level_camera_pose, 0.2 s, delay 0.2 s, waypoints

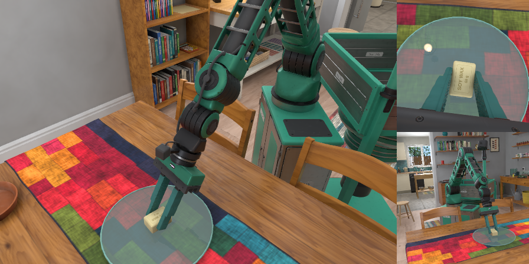R -103 614 475, -39 86 -32, -64 0 77, 39. Camera 649, 0 59 81, 100 0 0
R474654369461586468436500577039

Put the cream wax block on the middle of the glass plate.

R474655368461586468436500577074
